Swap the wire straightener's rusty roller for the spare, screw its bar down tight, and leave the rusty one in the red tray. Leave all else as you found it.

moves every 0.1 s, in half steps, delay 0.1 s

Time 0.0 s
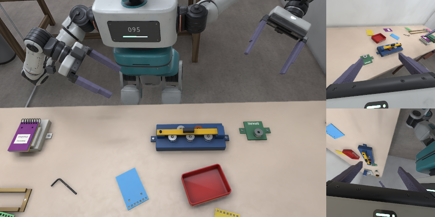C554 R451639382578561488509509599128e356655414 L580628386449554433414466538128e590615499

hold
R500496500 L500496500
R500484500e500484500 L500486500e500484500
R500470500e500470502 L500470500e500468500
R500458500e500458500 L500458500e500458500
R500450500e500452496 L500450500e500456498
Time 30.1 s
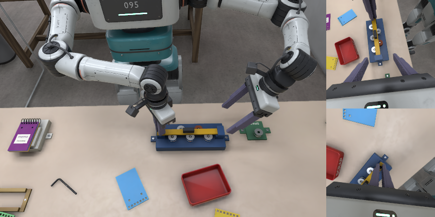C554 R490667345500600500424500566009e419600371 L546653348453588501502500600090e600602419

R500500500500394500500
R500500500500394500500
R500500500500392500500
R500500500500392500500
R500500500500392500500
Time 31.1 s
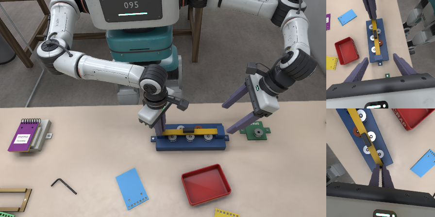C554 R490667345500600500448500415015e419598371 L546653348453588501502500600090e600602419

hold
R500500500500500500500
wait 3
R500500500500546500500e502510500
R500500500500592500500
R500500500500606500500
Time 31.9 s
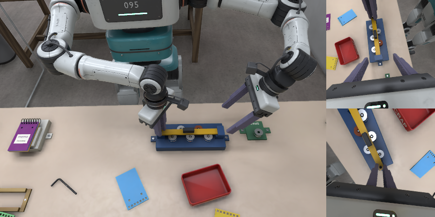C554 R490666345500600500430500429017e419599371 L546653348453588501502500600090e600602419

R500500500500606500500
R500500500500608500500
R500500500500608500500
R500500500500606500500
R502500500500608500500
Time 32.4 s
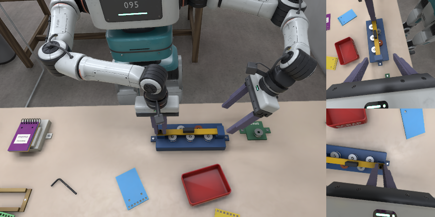C554 R490666345500600500403500523017e419600371 L546653348453588501502500600090e600602419

R502500500500608500500
R500500500500608500500
R498500500500608500500
R500500500500606500500
R500500500500606500500
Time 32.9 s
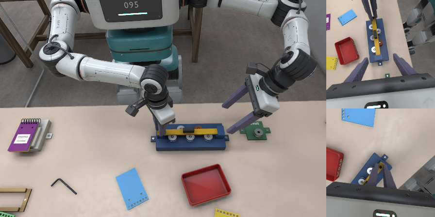C554 R490666345500600500479500598017e419601371 L546653348453588501502500600090e600602419

R500500500500608500500
R500500500500608500500
R500500500498608500500
R500500500498608500500e496512502
R500500498500606500500
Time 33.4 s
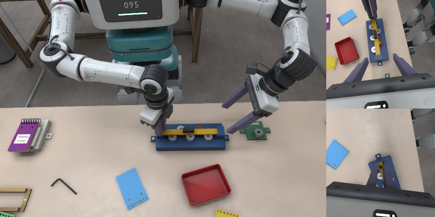C554 R490666345500600500566500575017e419602371 L546653348453588501502500600090e600602419

R500502500500606500500
R500500500500608500500
R500500500500608500500
R500500500500608500500
R500500500500608500500
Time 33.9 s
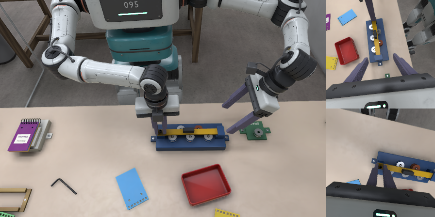C554 R490667345500600500599500483017e419604371 L546653348453588501502500600090e600602419

R500500500500608500500
R500500500500606500500
R500500500500606500500
R500500500500608500500
R500500500500600500483
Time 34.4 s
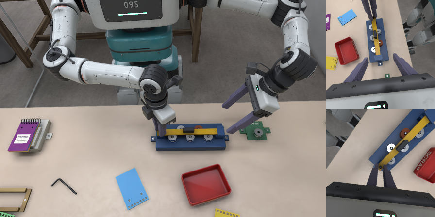C554 R490667345500600500537500407017e419606371 L546653348453588501502500600090e600602419

R500500500500566500500
R500500502500528500500
R500500502500508500500
hold
hold
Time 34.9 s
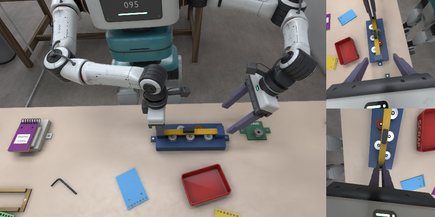C554 R490667345500600500496500400008e419607372 L546653348453588501502500600090e600602419

hold
hold
R500500500500454500500
R500500500500408500500
R500500500500394500500
R500500500500394500500
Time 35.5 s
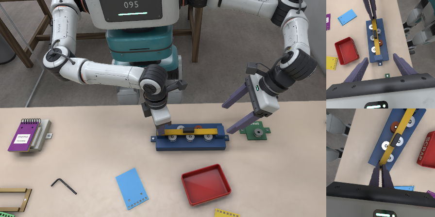C554 R490667345500600500557500418008e419605371 L546653348453588501502500600090e600602419

R500500500500392500500
R500500500500392500500
R500500500500392500500e500500500
R500500500500392500500
R500500500500394500500
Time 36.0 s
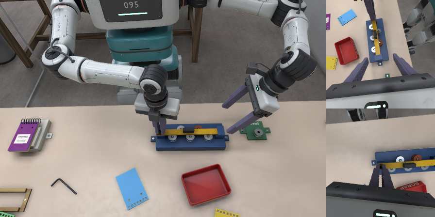C554 R490666345500600500600500496008e419604371 L546653348453588501502500600090e600602419

R500500500500394500500
R500500500500392500500
R500500500500392500500
R500500500500392500500
R500500500500392500500
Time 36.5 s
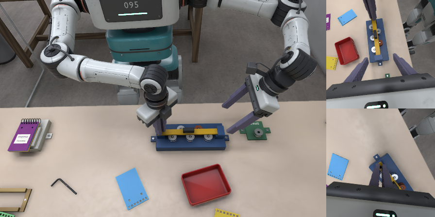C554 R490666345500600500555500584008e419602371 L546653348453588501502500600090e600602419

R500500500500392500500
R500500500500394500500
R500500500500394500500
R500500500500392500500
R500500500500392500500
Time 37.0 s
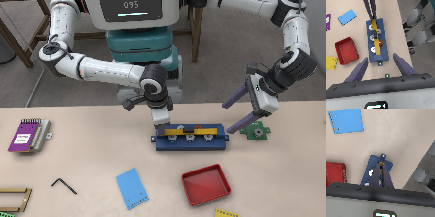C554 R490666345500600500448500585008e419600371 L546653348453588501502500600090e600602419

R500500500500392500500
R500500500500392500500
R500500500500392500500
R500500500500392500500
R500500500500394500500
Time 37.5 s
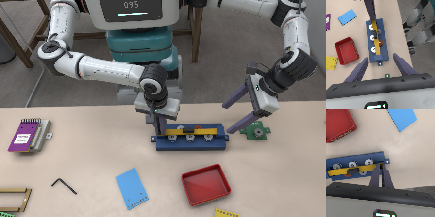C554 R490666345500600500400500509008e419599371 L546653348453588501502500600090e600602419

R500500500500394500500
R500500500500392500500
R500500500500392500500
R500500500500400500510
R500500500500434500509
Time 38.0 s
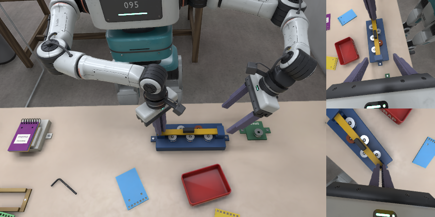C554 R490666345500600500443500418008e419598371 L546653348453588501502500600090e600602419

R500500500500472500500
R500500500500492500500
hold
hold
hold
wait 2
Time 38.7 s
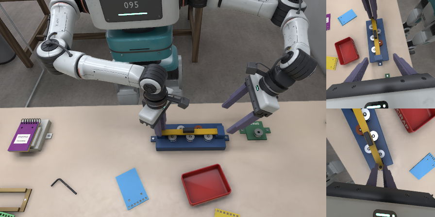C554 R490666345500600500449500414017e419598371 L546653348453588501502500600090e600602419

R500500500500546500500
R500500500500592500500e502510500
R500500500500606500500
R500500500500606500500
R500500500500608500500
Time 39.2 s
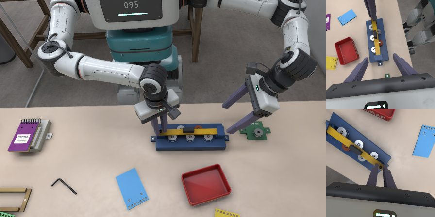C554 R490666345500600500402500482017e419599371 L546653348453588501502500600090e600602419

R502500500500608500500
R500500500500608500500
R500500500500608500500
R500500500500606500500
R500500500500606498500
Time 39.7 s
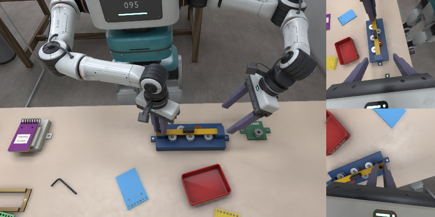C554 R490666345500600500433500575017e419600371 L546653348453588501502500600090e600602419

R500500500500608498500
R500500500500608500500
R500500500500608500500
R500500500500608500500
R500500500500608500500
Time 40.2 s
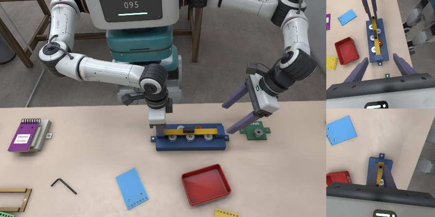C554 R490666345500600500520500598017e419601371 L546653348453588501502500600090e600602419

R500500500500606500500
R500500500500606500500
R500502500500608500500e498512502
R500502500500608500500
R500500500500608500500
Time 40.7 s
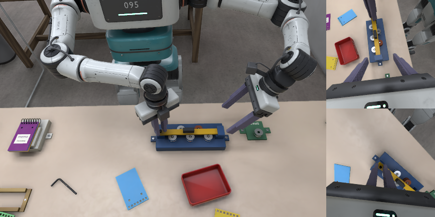C554 R490667345500600500594500534017e419603371 L546653348453588501502500600090e600602419

R500498498500608500500
R500500500500606500500
R500500500500606500500
R500500500500608500500
R500500500500608500500
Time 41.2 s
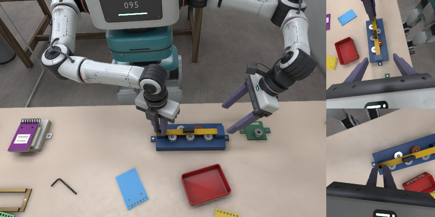C554 R490666345500600500571500429017e419604371 L546653348453588501502500600090e600602419

R500500500500608500500
R500500500500608500500
R500500502500600500483e504516502
R500500502500564500500
R500500500500528500500
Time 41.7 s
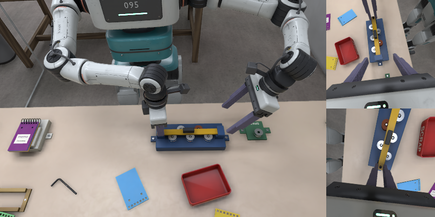C554 R490666345500600500498500400009e419607372 L546653348453588501502500600090e600602419

hold
hold
hold
hold
R500500500500454502500
R500500500500410502500
